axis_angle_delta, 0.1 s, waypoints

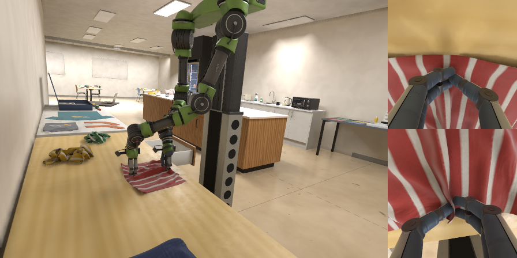R 266 2 826, 0 -5 -100, -6 -100 5, 0, tips 0 -7 141, 12 9 144, -12 9 145. L 463 -6 827, 1 5 -100, -6 -100 -5, 0, tips 0 3 143, 12 -4 146, -12 -5 145. Base. Camera 784 1033 1309, -54 -81 -21, -84 54 7

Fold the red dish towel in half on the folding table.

right position: 0.0 0.0 1.6; rotation: 0.99 0.05 -0.11 0.6; thumb: 0.0 1.8 -1.0; index: 0.0 -1.5 -0.7; middle: 0.0 -1.7 -0.8
left position: -0.3 0.0 1.4; rotation: 0.89 0.43 -0.19 0.1; gripper: 0.9; thumb: 0.0 1.2 0.2; index: 0.0 -1.0 0.1; middle: 0.0 -0.9 0.1
base: -0.1 0.0 0.0
